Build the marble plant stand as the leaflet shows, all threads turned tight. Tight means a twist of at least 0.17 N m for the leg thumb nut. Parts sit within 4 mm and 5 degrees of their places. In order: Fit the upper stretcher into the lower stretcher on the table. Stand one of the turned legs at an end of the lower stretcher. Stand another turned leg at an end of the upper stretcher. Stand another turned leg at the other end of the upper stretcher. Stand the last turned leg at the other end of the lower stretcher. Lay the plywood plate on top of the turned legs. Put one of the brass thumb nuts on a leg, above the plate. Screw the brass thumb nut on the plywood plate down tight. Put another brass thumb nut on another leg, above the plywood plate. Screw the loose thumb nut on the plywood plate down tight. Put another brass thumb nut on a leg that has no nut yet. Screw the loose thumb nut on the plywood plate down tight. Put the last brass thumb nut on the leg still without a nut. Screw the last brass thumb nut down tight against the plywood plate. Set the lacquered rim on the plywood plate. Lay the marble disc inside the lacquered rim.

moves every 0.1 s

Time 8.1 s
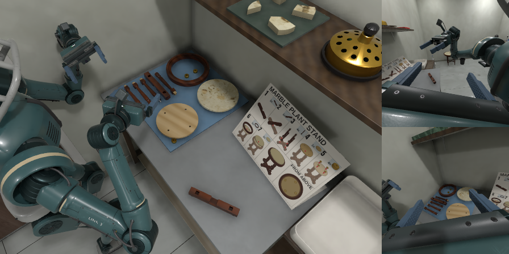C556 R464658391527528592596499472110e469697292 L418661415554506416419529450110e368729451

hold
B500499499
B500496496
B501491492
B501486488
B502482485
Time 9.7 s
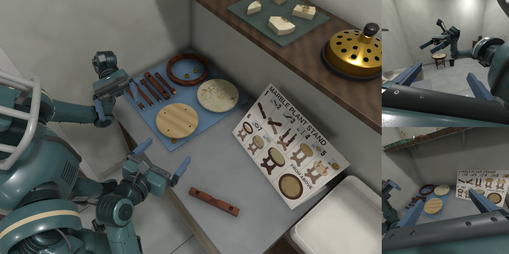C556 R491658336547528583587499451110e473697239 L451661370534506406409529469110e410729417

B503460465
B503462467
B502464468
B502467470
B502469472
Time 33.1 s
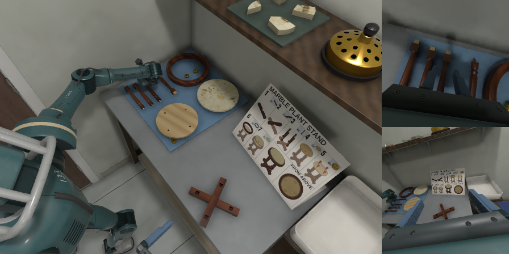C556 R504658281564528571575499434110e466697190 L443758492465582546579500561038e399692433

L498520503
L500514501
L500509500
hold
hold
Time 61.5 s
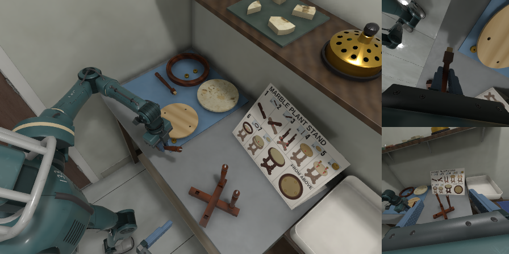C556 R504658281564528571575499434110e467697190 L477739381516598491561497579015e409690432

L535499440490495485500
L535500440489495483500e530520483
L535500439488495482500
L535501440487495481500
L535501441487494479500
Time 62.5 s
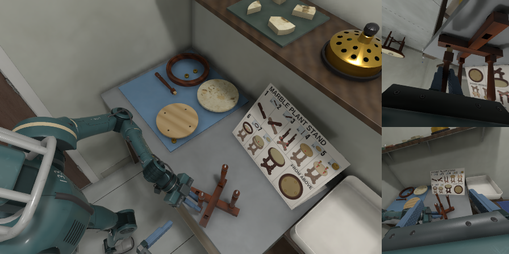C556 R504658281564528571575499434110e467697190 L512741323572560464545500590015e432720405

L512511492
L506507499
hold
hold
hold
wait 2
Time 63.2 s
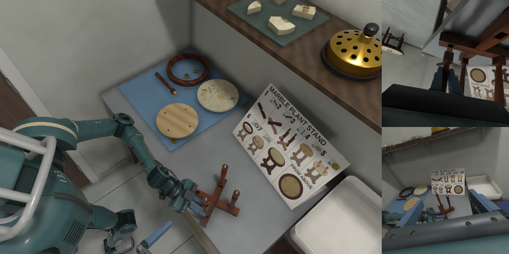C556 R504658281564528571575499434110e467697190 L516743321573558464544500590015e433723402

hold
L501501500
L501502500
L501503500500500499500
L501504500
L502504501
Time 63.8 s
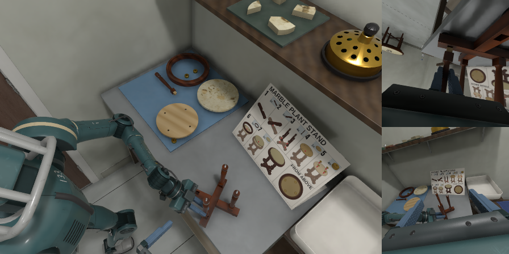C556 R504658281564528571575499434110e467697190 L516745321574557464544499590015e433723402

L502503501
L502503500
L502503499
L503503498e503498500
L503502498
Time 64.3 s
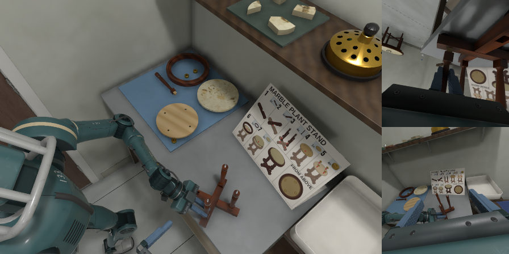C556 R504658281564528571575499434110e467697190 L517747321574557465544499590015e433723402

L503503499
L501503500
L500505501
L500507501
L500500500
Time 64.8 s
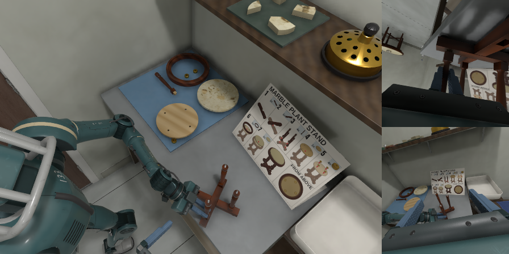C556 R504658281564528571575499434110e467697190 L518748321574557464544500590015e433723401

hold
hold
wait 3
L499498501
L499496501
L499494501
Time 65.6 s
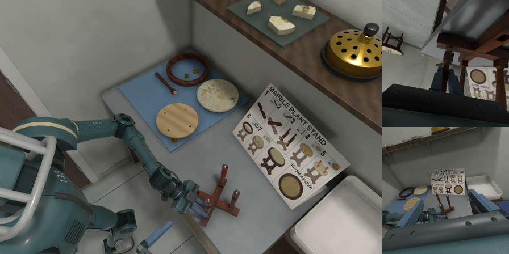C556 R504658281564528571575499434110e467697190 L517746321574557464544499590015e433723402

L499494500
hold
hold
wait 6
L500501500
L500503500
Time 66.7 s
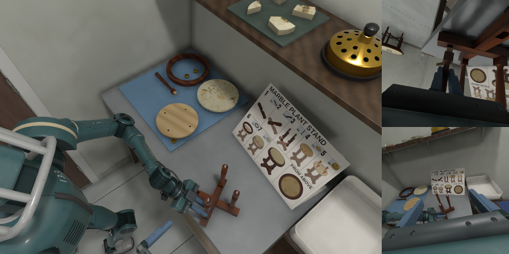C556 R504658281564528571575499434110e467697190 L517745321574557464544499590015e434722402

L500504500
L500503500
L501502499
L503503498
L503503498
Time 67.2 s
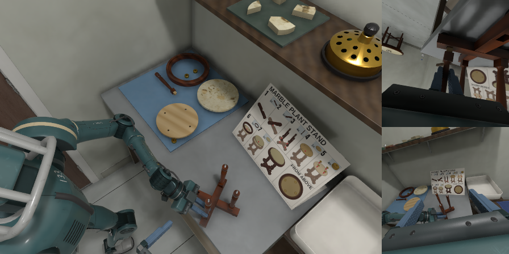C556 R504658281564528571575499434110e467697190 L518746321574557464544499590015e434723401

L502503499
L501504500
L500506500
L500506500
L500505500
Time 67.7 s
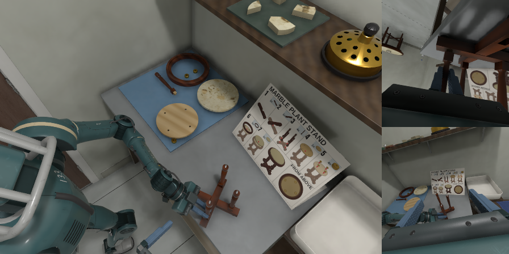C556 R504658281564528571575499434110e467697190 L518748321574557464544499590015e433724401

L500505500500501500500
L500505500
L500505501
L500507501
L500500500
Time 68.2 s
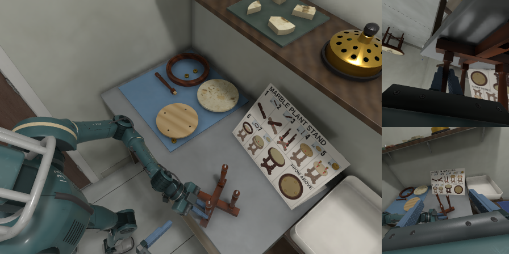C556 R504658281564528571575499434110e467697190 L518750321574556463545499589014e432724401

hold
hold
hold
hold
hold
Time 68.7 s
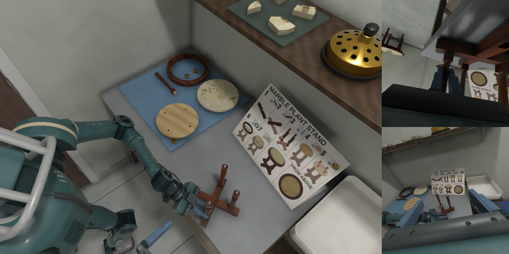C556 R504658281564528571575499434110e467697190 L518750321574557464545499590014e433724401

hold
hold
hold
hold
hold
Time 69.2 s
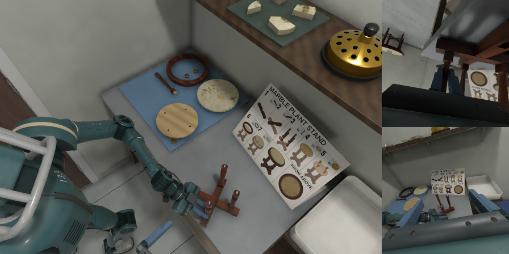C556 R504658281564528571575499434110e467697190 L518750321574557464545499590014e433724401

hold
hold
hold
L500500500500500500523
hold
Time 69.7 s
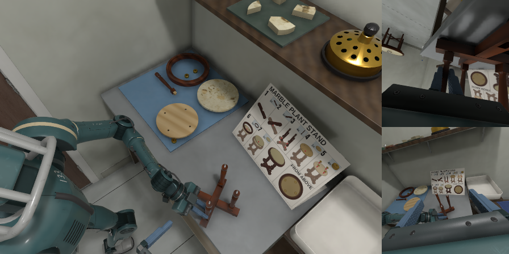C556 R504658281564528571575499434110e467697190 L518750320574557464545499590019e433724401

hold
hold
hold
hold
L500500501
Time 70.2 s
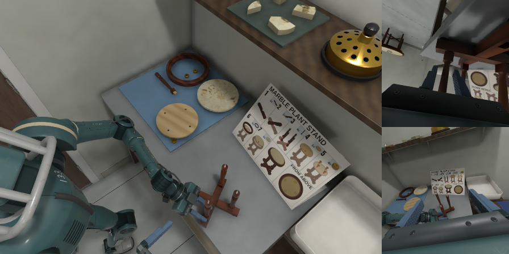C556 R504658281564528571575499434110e467697190 L518750320574557464545499590037e433724401

L499500501
L496499502
L489495505
L482492510500500500495
L476490518
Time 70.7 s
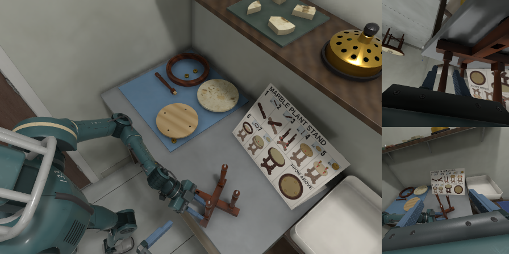C556 R504658281564528572575499434110e467697190 L514748323574557464545499590035e430724404

L474491526
L478493537
L484497541
L492499535
L496501523
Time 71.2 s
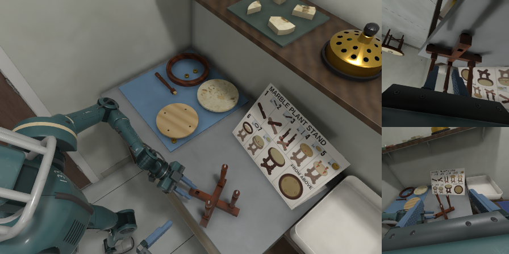C556 R504658281564528572575499434110e467697190 L504745340574557464544500590032e416716418

L499501511
hold
hold
hold
hold
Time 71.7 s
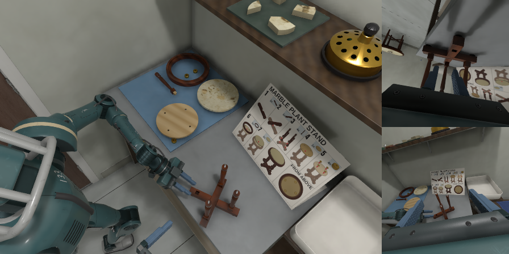C556 R504658281564528571575499434110e467697190 L503745343573557464545500590032e414714420

B501502501
B503507502
B505513505
B507520507
B509526510
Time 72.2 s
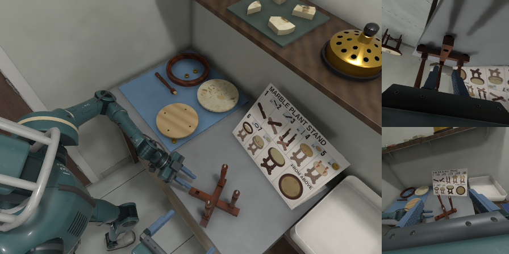C556 R505658289563528573576499435110e469697196 L504745351574557465543499590032e413714425

B511531511
L500500501 B513534512
B513535513
B513536514
B513535513
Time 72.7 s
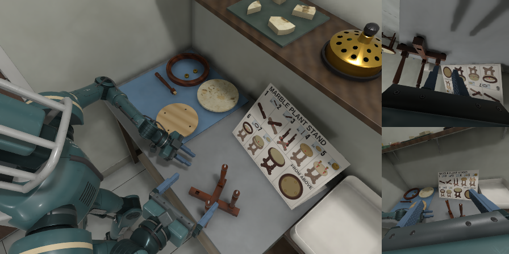C556 R507658311560528575578499438110e475697218 L503745373575557468539500592032e409714445

B512533512
B511529510
B509524509
B507518507
B504512505
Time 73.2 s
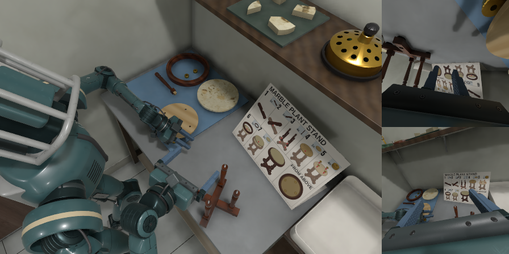C556 R509658332557528577581499441110e480697236 L502745393577557471536500593032e406714460

hold
hold
hold
hold
hold
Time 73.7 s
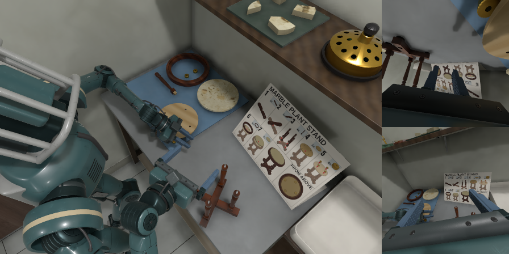C556 R509658332557528577581499441110e480697238 L502745394577557471536500593032e406714462

L504496507498493505500
L510492515496485510500
L520486525493474516500
L527482532491465521500
L533477536488458522500
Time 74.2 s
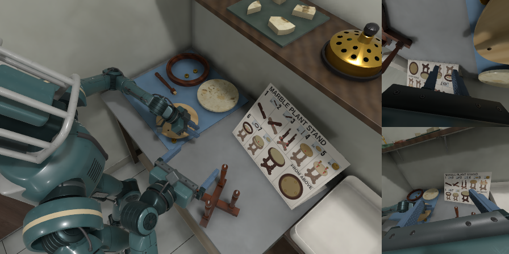C556 R509658332557528577581499441110e480697238 L511739405567574494493514599032e417714458

L535475539485454521500e554489476
L531478541482455517500e544486480
L522484543480457513500e529487486
L509491549477458510500
L498495554474459508500
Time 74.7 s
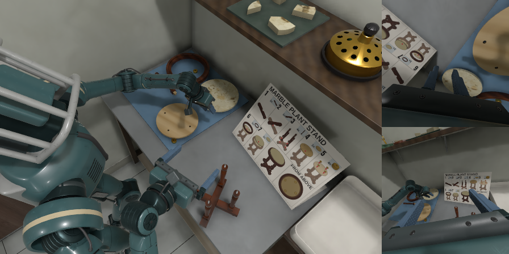C556 R509658332557528577581499441110e480697238 L523730428542591507422532553033e435709450

L486502555474463506500
L478506551475468504500
L470509550476472504500
L465511551476475504500
L463512547479479504500
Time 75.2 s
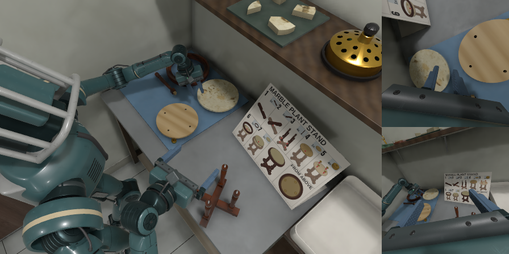C556 R509658332557528577581499441110e480697238 L509734455535593486406534489032e422712457

L462513545480481505500e465501516
L460514544481482505500
L457515546481483505500
L457515544483485505500
L458515542484487505500
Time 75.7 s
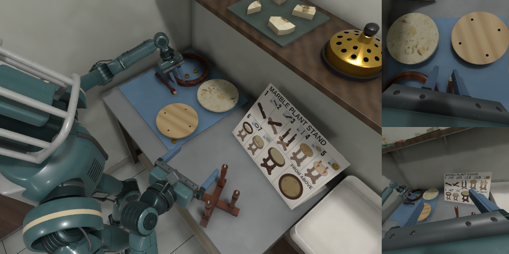C556 R509658332557528577581499441110e480697238 L487741478534587466413515453032e405712463

L459516539485488504500
L461517537487489504500
L471520526490492504500
L483521515494495503500
L494519506
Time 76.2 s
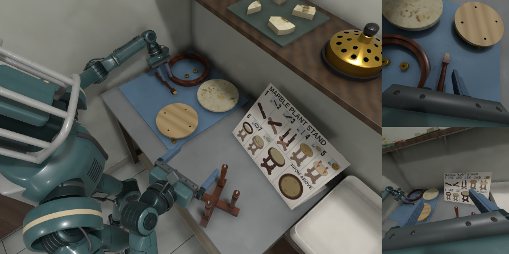C556 R509658332557528577581499441110e480697238 L472751492535582455421500439032e398711465

L499514501
L501508499500500500500
hold
hold
L500500500
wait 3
L501503497
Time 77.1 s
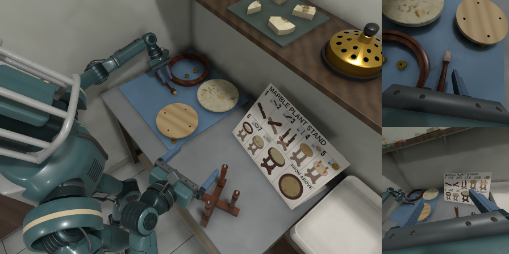C556 R509658332557528577581499441110e480697238 L472754492535582455421500439032e399712464

L503507494
L506514491500501500500
L507519490
L505521492500501501500
L503519496
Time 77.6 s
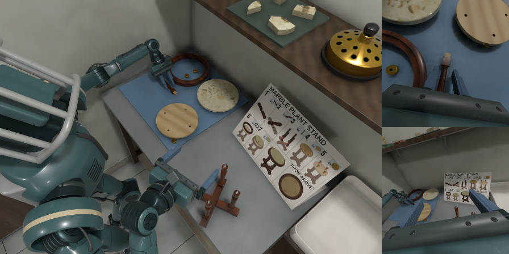C556 R509658332557528577581499441110e480697238 L475761488534582454420500439032e400715462

L501514499
L500509499
L500504500
hold
hold
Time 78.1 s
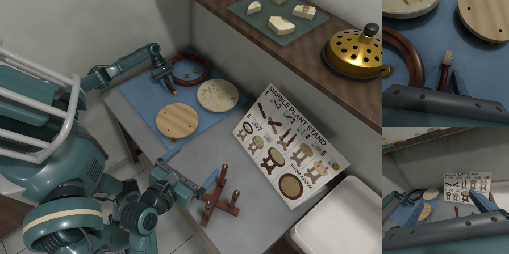C556 R509658332557528577581499441110e480697238 L475765487534582454420500440033e401716461

L500500500500500500467
hold
hold
hold
hold
